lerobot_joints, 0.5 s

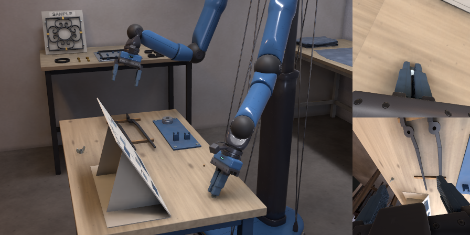R joints 6 16 102 17 -97 102, 595 -207 217, 38 24 -89, -91 26 -31, 94. L joints 35 33 40 20 -51 135, 610 519 25, 47 1 -88, 0 -100 -1, 9. Torso joints 831. Base. Camera 1365 1594 747, -47 -82 -34, -87 50 0
{"right_j1.pos": 6.1, "right_j2.pos": 16.2, "right_j3.pos": 102.4, "right_j4.pos": 16.5, "right_j5.pos": -97.0, "right_j6.pos": 101.8, "right_grip.pos": 100, "left_j1.pos": 35.3, "left_j2.pos": 33.1, "left_j3.pos": 39.8, "left_j4.pos": 19.9, "left_j5.pos": -51.2, "left_j6.pos": 134.8, "left_grip.pos": 9, "t1.pos": 830.7, "forward.pos": 0.0, "left.pos": 0.0, "turn_left.pos": 0.0}

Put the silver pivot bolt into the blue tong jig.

{"right_j1.pos": 6.1, "right_j2.pos": 16.2, "right_j3.pos": 102.5, "right_j4.pos": 16.6, "right_j5.pos": -97.0, "right_j6.pos": 101.7, "right_grip.pos": 100, "left_j1.pos": 35.2, "left_j2.pos": 30.4, "left_j3.pos": 48.1, "left_j4.pos": 18.6, "left_j5.pos": -56.3, "left_j6.pos": 137.2, "left_grip.pos": 0, "t1.pos": 830.7, "forward.pos": 0.0, "left.pos": 0.0, "turn_left.pos": 0.0}
